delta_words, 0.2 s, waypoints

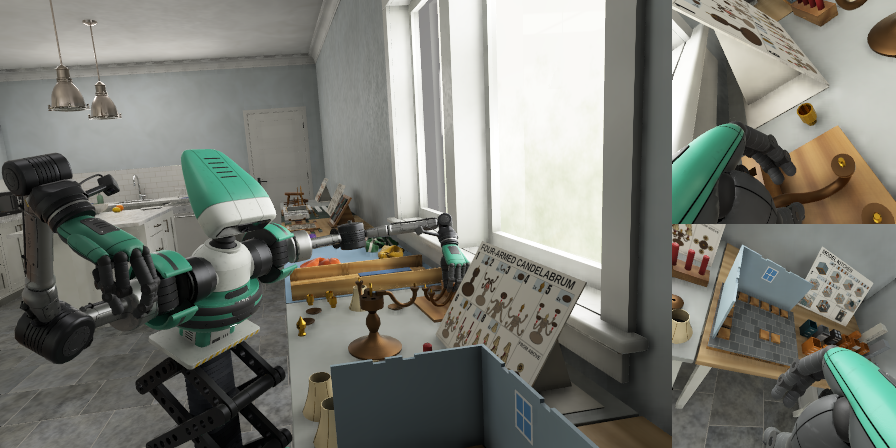R -311 187 589, 0 100 1, 96 1 -29, 27, tips 15 26 124, 24 68 126, 7 68 126, -10 40 67, -21 39 59. L 336 456 1374, -14 99 -2, -18 -1 98, 25, tips 15 -27 124, 24 -67 125, 6 -67 125, -10 -40 66, -21 -39 60. Base. Camera 538, -1 16 99, 100 8 0

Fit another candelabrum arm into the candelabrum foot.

R down 1 tipaway 0 close 1t500500500m500501500r500500500l500500500 L right 1 down 22 away 1 tipaway 0 close 1t500500500i500500500m500500500r500500500l500500500 B501500500
